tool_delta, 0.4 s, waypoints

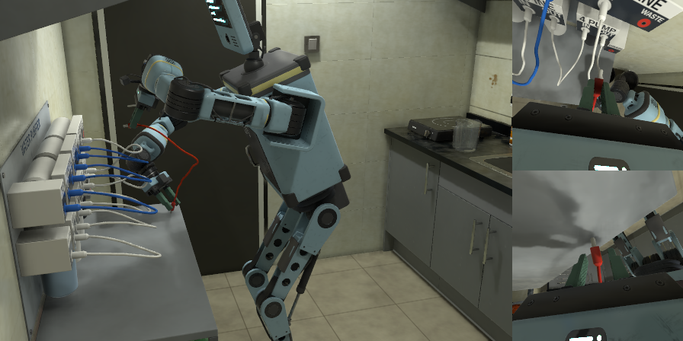R -316 716 1787, 60 75 -27, 43 -2 90, 38. L -415 392 1713, -46 89 2, -25 -15 96, 14. Base. Camera 1532, 0 31 95, 100 1 0

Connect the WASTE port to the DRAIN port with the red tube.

R500500500500500500462 L500500500500500500486 B500500500
